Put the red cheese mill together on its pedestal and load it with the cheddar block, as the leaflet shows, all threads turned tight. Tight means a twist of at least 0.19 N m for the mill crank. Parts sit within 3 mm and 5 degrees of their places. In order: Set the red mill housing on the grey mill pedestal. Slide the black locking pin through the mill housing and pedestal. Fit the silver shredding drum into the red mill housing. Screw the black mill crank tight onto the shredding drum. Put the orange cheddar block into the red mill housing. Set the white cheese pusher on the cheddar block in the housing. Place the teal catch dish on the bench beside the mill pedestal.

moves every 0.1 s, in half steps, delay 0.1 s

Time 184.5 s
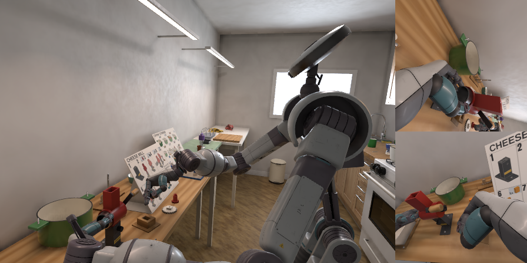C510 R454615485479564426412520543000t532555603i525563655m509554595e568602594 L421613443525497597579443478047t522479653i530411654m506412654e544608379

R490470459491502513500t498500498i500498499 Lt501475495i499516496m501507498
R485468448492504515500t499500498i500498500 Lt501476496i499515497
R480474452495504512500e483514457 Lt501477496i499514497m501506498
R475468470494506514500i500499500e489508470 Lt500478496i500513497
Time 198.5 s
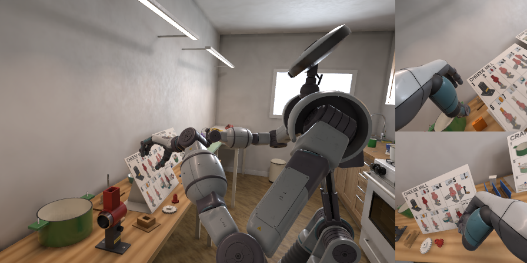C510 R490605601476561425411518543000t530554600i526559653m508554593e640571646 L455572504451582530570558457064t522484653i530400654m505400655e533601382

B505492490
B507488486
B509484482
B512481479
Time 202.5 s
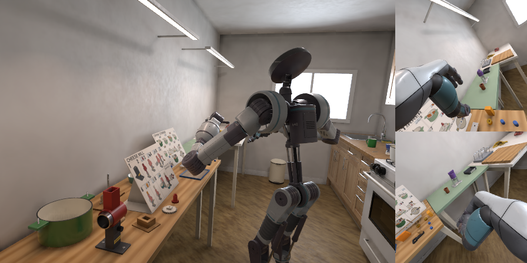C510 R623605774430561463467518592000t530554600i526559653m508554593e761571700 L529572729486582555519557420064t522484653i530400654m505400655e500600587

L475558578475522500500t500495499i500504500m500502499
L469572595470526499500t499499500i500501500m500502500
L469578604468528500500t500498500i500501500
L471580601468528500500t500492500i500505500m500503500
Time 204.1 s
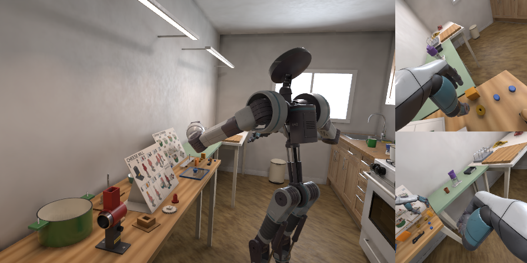C510 R623605774430561463467518592000t530554600i526559653m508554593e761571700 L516625774500600500470500405057t521480653i530403654m506404654e507581638

hold
hold
hold
L498500499
hold
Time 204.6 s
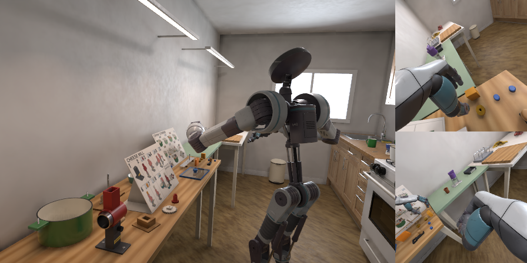C510 R623605774430561463467518592000t530554600i526559653m508554593e761571700 L516625774500600500470500405057t521480653i530403654m506404654e507581637

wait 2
L512502502500502500500t500497500i500503500m500503500
L524506507t500495500i500505500m500505500
L530514508m500505500
L527522509t500496500i500505500m500505500
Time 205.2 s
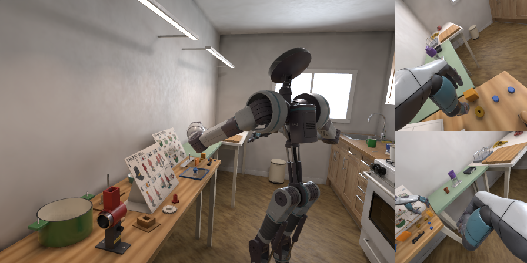C510 R623605774430561463467518592000t530554600i526559653m508554593e761571700 L518625774500600500469500405052t522478653i530406654m506406654e507581638

L518528505t500496500i500505500m500505500
L508528502t500496500i500505500m500505500
L503526499t500496500i500505500m500505500
L501524498t500496500i500505500m500505500
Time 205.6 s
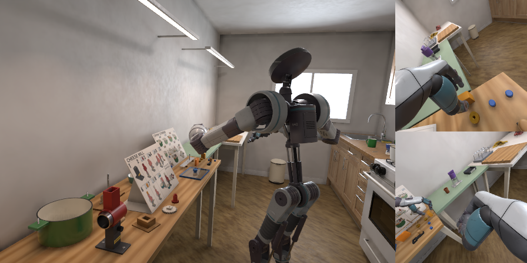C510 R623605774430561463467518592000t530554600i526559653m508554593e761571700 L522631776500600500469500405039t522473653i529413654m506414654e510584639

L500520500t500496500i500505500m500505500
L500514500t499496500i500505500m500505500
L500508500t499495500i500505500m500505500
Lt500495500i500505500m500505500
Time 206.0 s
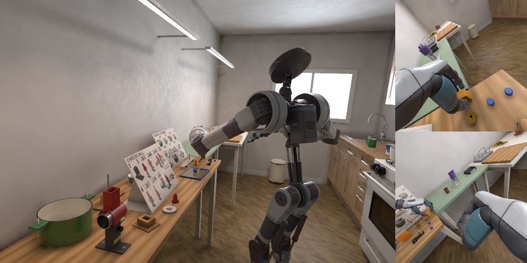C510 R623605774430561463467518592000t530554600i526559653m508554593e761571700 L523635776500600500469500405028t521468653i529419655m506420654e511585639

Lt500495500i500505500m500505500
Lt500495500i500505500m500505500
Lt500498499i500501499m500501499
Lt500494498i500502499m500501499
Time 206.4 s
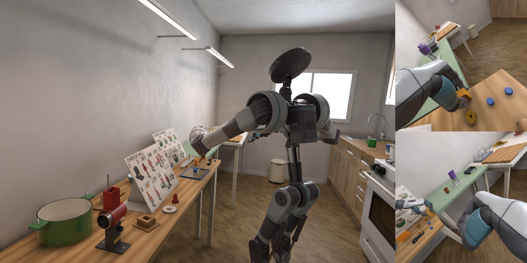C510 R623605774430561463467518592000t530554600i526559653m508554593e761571700 L523635776500600500469500405021t521465654i529424655m506424655e511585639

Lt501490497i500504498m500502498
Li500505499
L500494500i500506499m500503499
L500488500
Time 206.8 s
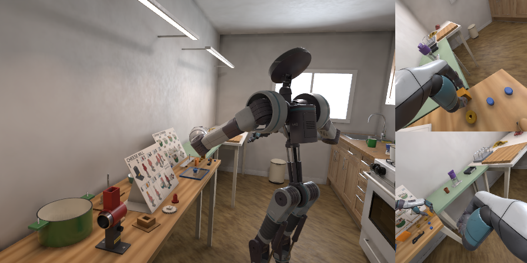C510 R623605774430561463467518592000t530554600i526559653m508554593e761571700 L523635775500600500469500405020t522463653i530423655m505424654e511585639

L499470502i500506498e489484503
L499456502m501504499
L499450502
L503460499
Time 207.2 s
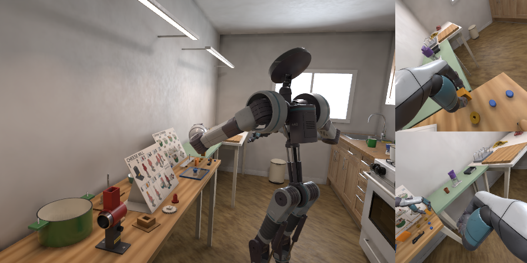C510 R623604774430561463467518592000t530554600i526559653m508554593e761571700 L522627776500600500469500405019t522464653i530424654m506424655e509582639

L503478499
L500490500
hold
hold
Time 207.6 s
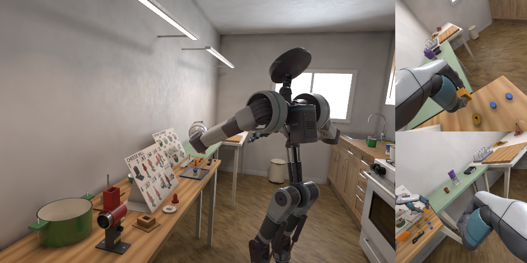C510 R623605774430561463467518592000t530554600i526559653m508554593e761571700 L523624775500600500469500405019t522464653i530424654m506424655e508581639

hold
hold
L502472501
L501440503
L499408502
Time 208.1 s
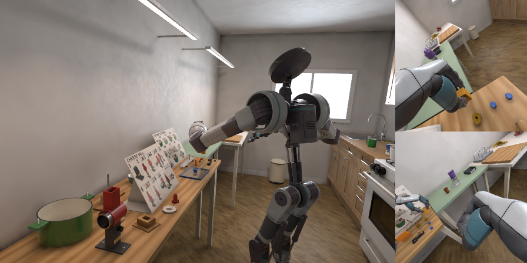C510 R623605774430561463467518592000t530554600i526559653m508554593e761571700 L523622775500600500469500405019t522464653i530424654m506424655e508581639

L500396500
L500386500
L499386502e483444518
L499388502e484442521
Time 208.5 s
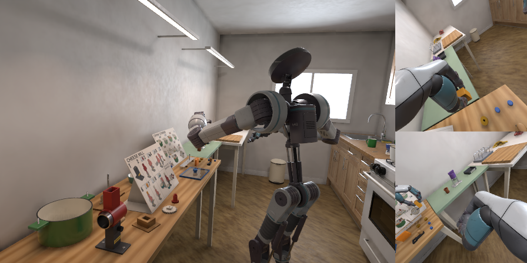C510 R623605774430561463467518592000t530554600i526559653m508554593e761571700 L523601776500600500469500405019t522464653i530424654m506424655e504572642

L499386502
L502388501
L502386501
L502398501
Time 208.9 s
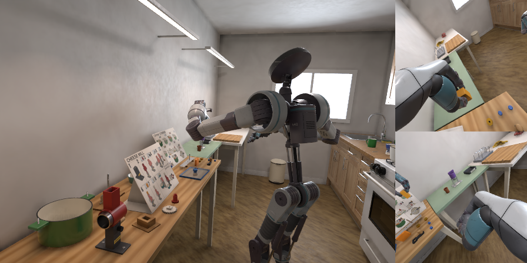C510 R623605774430561463467518592000t530554600i526559653m508554593e761571700 L522573776500600500469500405019t522464653i530424654m506424655e501558647

L500420500
L499454502
hold
hold
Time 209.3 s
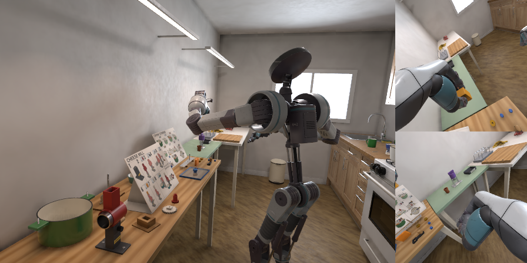C510 R623605774430561463467518592000t530554600i526559653m508554593e761571700 L523559776500600500469500405019t522464653i530424654m506424655e502552650

hold
hold
hold
B500500503
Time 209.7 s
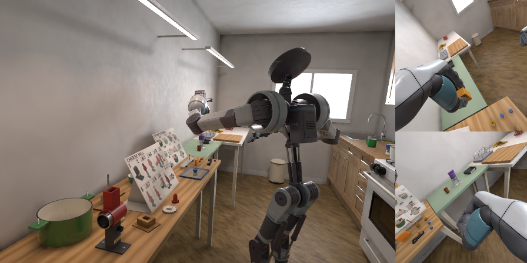C510 R623605774430561463467518592000t530554600i526559653m508554593e761571700 L522559776500600500469500405019t522464653i530424654m506424655e502552650

B500500510
L498500499 B500500522
B500500534
B500500544
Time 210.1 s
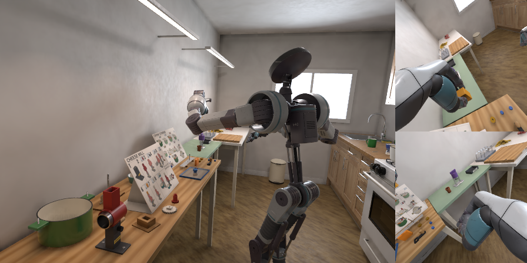C510 R615605773432561460463518591000t530554600i526559653m508554593e755571707 L515559771500600500473500404019t522464653i530424654m506424655e498552642

B501501553
B501501562
B501500569
B501500574
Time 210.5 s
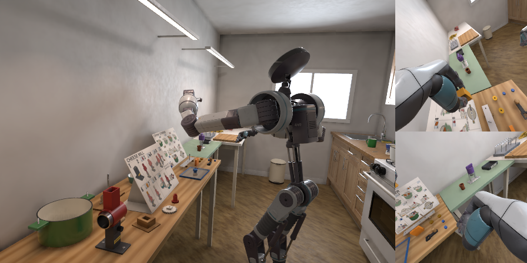C510 R585605767440561449448518583000t530554600i526559653m508554593e733571726 L487559748500600500489500401019t522464653i530424654m506424655e492552616

B501500577
B500500579
B500500580
B501501578
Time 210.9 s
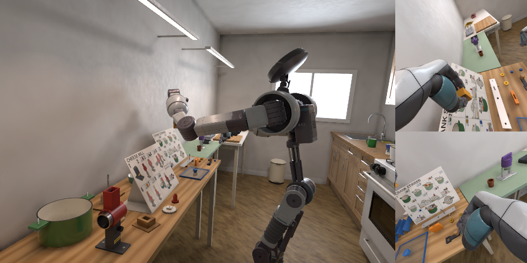C510 R551605753451561438432518571000t530554600i526559653m508554593e708571741 L459559714500600500509500400019t522464653i530424654m506424655e490552591

B501501574
B501500568
B501500562
B501500554
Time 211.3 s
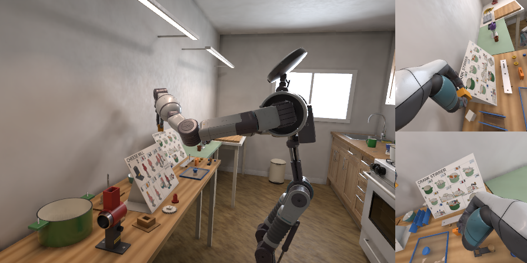C510 R515605727468561428417519552000t530554600i526559653m508554593e666571754 L434560667500600500534500406019t522464653i530424654m506424655e496552552

B500500544
B500500534
B500500523
B500500511
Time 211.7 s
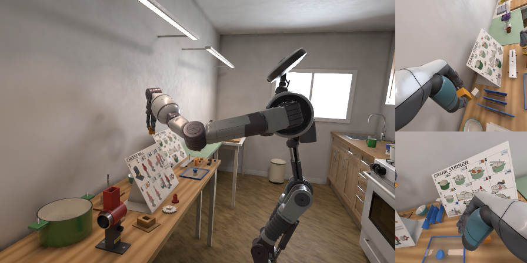C510 R499605711477561424411518542000t530554600i526559653m508554593e649571757 L427559641500600500545500411019t522464653i530424654m506424655e502552537

hold
hold
hold
hold
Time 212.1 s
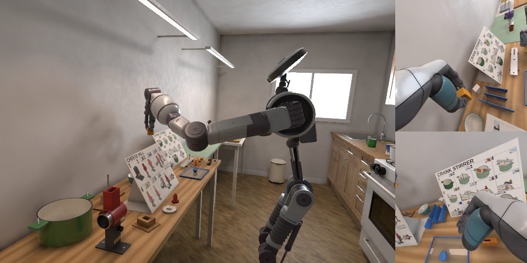C510 R498605710478561424411518541000t530554600i526559653m508554593e648571757 L427559640500600500546500411019t522464653i530424654m506424655e502552536

hold
L499500467500496500500
L500498432500492500500
L500496394500488500500
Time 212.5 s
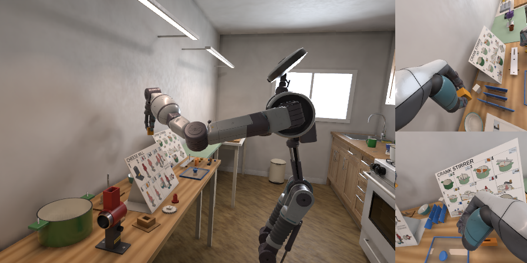C510 R498605710478561424411518541000t530554600i526559653m508554593e648571757 L427559635500600500548500412019t522464653i530424654m506424655e503553530

L501496373500486500500
L498496364500484500500
L499498368500486500500
L500498369499486498500e535502399
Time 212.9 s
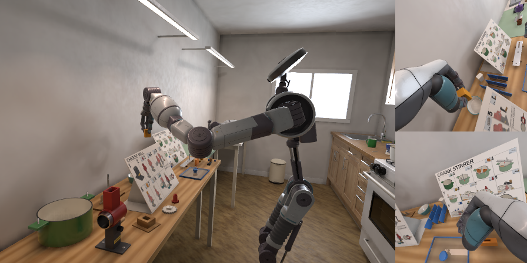C510 R498605709478561424411518541000t530554600i526559653m508554593e648571757 L426559608499600500557501418019t522464653i530424654m506424655e509556509

L500500369499484498500
L499498368500484500500
L499498368500486500500
L499498366499486498500
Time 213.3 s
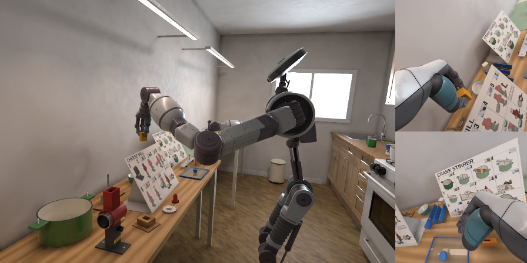C510 R498605710478561424411518541000t530554600i526559653m508554593e648571757 L426559584499600500565501424019t522464653i530424654m506424655e515557494

L499498368499484498500
L500500369500484500500
L500498369500484500500m500504498e554482423
L501500367500484500500
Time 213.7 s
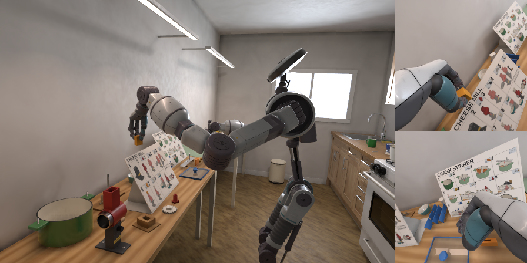C510 R498605710478561424411518541000t530554600i526559653m508554593e648571757 L426558555499600501573501431019t522464653i530424654m506424655e525556476

L501500365500484500500
L499504368499486498500
L500502369498486499500
L500502369498484501500
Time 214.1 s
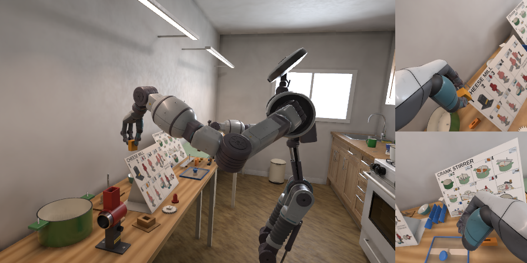C510 R498605709478561424411518541000t530554600i526559653m508554593e648571757 L426559523500600501581501441019t522464653i530424654m506424654e540550459

L499504368500484500500
L501504367500484500500
L501508367498484501500e547472458
L500512369498484501500e543470461
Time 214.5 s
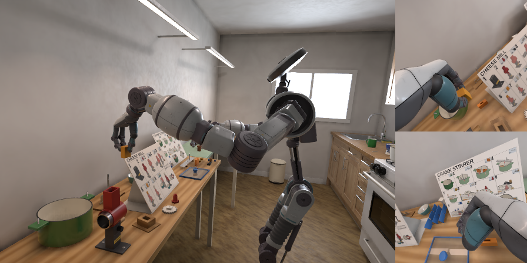C510 R498605710478561424411518541000t530554600i526559653m508554593e648571757 L426560498499600501587501450019t522464653i530424654m506424654e548547452

L500516369500484500500
L499528374500484500500
L499534380499486502500
L502548406498488501500
